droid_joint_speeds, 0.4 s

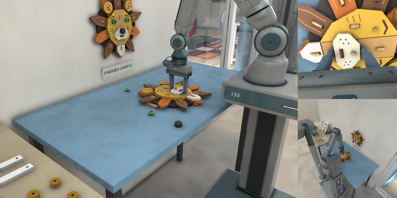R joints 75 33 0 134 -1 14 -73, 152 -344 865, 0 0 -100, -3 -100 0, 65. Torso joints 570. Base. Camera 1110 276 1302, -71 -59 -39, -64 77 -1

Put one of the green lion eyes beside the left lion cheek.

[-0.03, -0.13, 0.00, 0.00, 0.00, 0.13, 0.02, 0.41, 0.000, 0.000, 0.000, 0.000]
